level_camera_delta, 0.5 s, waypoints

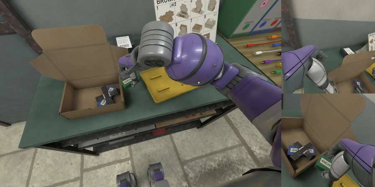R -44 335 275, -1 100 -2, -60 1 80, 33, tips 15 22 124, 21 70 126, 4 71 125, -12 70 121. L -390 157 240, 61 79 7, 16 -4 -99, 96, tips 15 12 123, 21 -106 124, 4 -106 125, -13 -107 122. Base. Head -14 58. Camera 449, 0 84 54, 100 0 0

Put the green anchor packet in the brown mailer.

R316492454503491500486t501514497i499491498m500497499r500498500 L500500500500500500500t500500500i500500500m500500500r500500500 B500500500
